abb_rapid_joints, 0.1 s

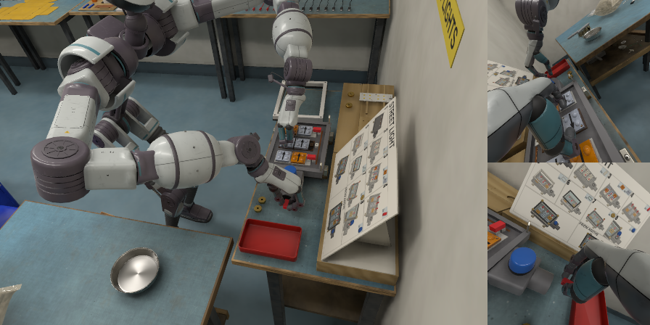R joints 135 58 -121 112 -126 50 -111, 751 -265 876, -1 0 -100, 100 4 -1, 8, tips 22 44 153, 34 72 155, 8 73 154. L joints 128 41 -112 108 107 -37 -27, 665 12 880, 1 -1 -100, -14 99 -1, 30, tips 24 -23 133, 24 -93 135, 8 -54 93. Torso joints 396. Base. Camera 995 -906 1769, -35 61 -71, 91 39 -12
T_ROB_R: MoveAbsJ [135.1,57.5,-121.3,112.4,-126.0,50.5,-110.9], vmax, fine, tool0;
T_ROB_R: g_MoveTo 7.9;
T_ROB_R: Set_thumb [21.8,43.7,152.8];
T_ROB_R: Set_index [34.2,71.6,154.8];
T_ROB_R: Set_middle [8.3,72.5,153.8];
T_ROB_L: MoveAbsJ [128.3,40.8,-112.2,107.6,107.3,-36.6,-26.7], vmax, fine, tool0;
T_ROB_L: g_MoveTo 29.8;
T_ROB_L: Set_thumb [23.9,-23.5,133.5];
T_ROB_L: Set_index [24.5,-92.9,134.6];
T_ROB_L: Set_middle [8.5,-54.4,92.8];
Set_torso [396.1];
Set_base [0.0,0.0,0.0];

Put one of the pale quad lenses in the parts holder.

T_ROB_R: MoveAbsJ [135.1,57.6,-121.3,112.4,-126.0,50.4,-110.8], vmax, fine, tool0;
T_ROB_R: g_MoveTo 0.0;
T_ROB_R: Set_thumb [26.5,69.8,142.8];
T_ROB_R: Set_index [30.8,57.5,149.8];
T_ROB_R: Set_middle [8.3,61.1,148.5];
T_ROB_L: MoveAbsJ [128.1,40.8,-112.3,107.6,107.1,-36.5,-26.7], vmax, fine, tool0;
T_ROB_L: g_MoveTo 30.3;
T_ROB_L: Set_thumb [23.9,-23.5,133.0];
T_ROB_L: Set_middle [8.5,-54.4,92.9];
Set_base [0.0,0.2,0.0];
